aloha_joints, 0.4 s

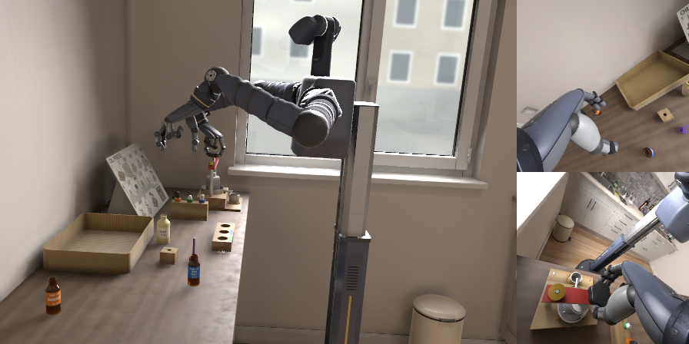R joints 90 61 -109 69 116 -105 -149, 441 -458 239, 0 0 -100, -91 41 0, 44, tips 15 17 124, 24 76 125, 6 76 125, -10 40 63, -21 39 57. L joints 61 80 -43 118 73 -79 36, 490 372 413, 0 0 -100, -100 0 0, 73, tips 15 -3 125, 24 -91 126, 7 -91 125, -10 -40 66, -22 -39 59. Torso joints 890. Base. Camera 298 1838 682, -3 -98 -22, -100 1 6
[1.063, 1.394, -0.747, 2.067, 1.268, -1.372, 0.626, 0.76, 0.015, -0.003, 0.125, 0.024, -0.091, 0.126, 0.007, -0.091, 0.125, -0.010, -0.040, 0.066, -0.022, -0.039, 0.059, 1.576, 1.071, -1.903, 1.211, 2.026, -1.825, -2.603, 0.46, 0.015, 0.017, 0.124, 0.024, 0.076, 0.125, 0.006, 0.076, 0.125, -0.010, 0.040, 0.063, -0.021, 0.039, 0.057, 0.890, 0.000, 0.000, 0.000]

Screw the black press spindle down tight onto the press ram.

[1.059, 1.396, -0.749, 2.069, 1.265, -1.367, 0.628, 0.77, 0.015, -0.002, 0.125, 0.024, -0.091, 0.126, 0.007, -0.091, 0.125, -0.010, -0.040, 0.066, -0.021, -0.039, 0.059, 1.531, 1.267, -1.835, 1.276, 2.261, -1.506, -1.988, 0.30, 0.017, 0.039, 0.120, 0.023, 0.064, 0.123, 0.006, 0.065, 0.122, -0.010, 0.040, 0.058, -0.021, 0.040, 0.053, 0.891, 0.000, 0.000, 0.000]
